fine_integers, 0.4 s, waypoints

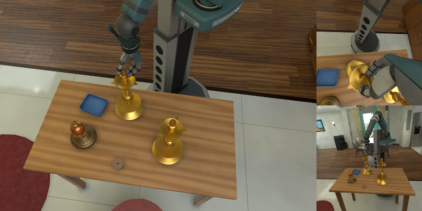R 57 -481 295, -9 -59 -80, 12 79 -60, 33, tips 15 22 124, 21 70 126, 4 70 126. Base. Camera 565 -776 1033, -35 35 -87, 67 74 2
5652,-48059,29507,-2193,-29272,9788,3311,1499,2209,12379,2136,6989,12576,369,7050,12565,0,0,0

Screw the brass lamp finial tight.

5884,-48154,29592,-9505,-26237,8789,1705,1691,3957,11993,2036,5695,12229,471,6307,12321,-15,0,-1
